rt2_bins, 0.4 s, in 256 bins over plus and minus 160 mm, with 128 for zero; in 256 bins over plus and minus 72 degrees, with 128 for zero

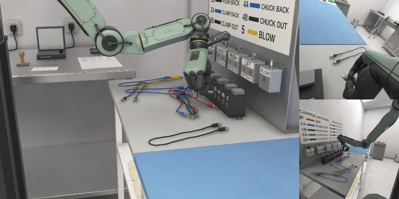R 639 -135 79, 24 -7 -97, -64 -76 -10, 0, tips 22 43 128, 25 66 130, 8 54 76, -13 52 67. Base. Camera 219 -1326 477, 17 93 -32, 98 -18 -1

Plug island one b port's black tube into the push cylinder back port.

0 136 159 171 140 121 174 254 128 128 128 128 128 128 128 128 128 128 128 128 128 128 128
